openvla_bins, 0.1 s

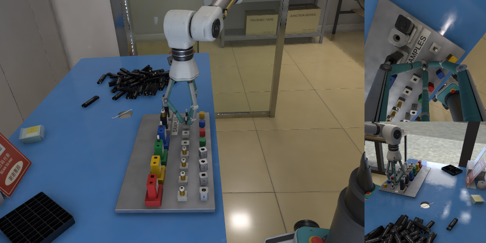R 15 -7 934, 6 84 53, 100 -4 -6, 16, tips 0 -15 199, 13 7 199, -12 7 200. Base. Camera 538, -6 -84 -54

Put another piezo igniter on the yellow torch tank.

128 128 128 128 128 128 12 128 129 128 127 128 128 129 128 128 128 128 128
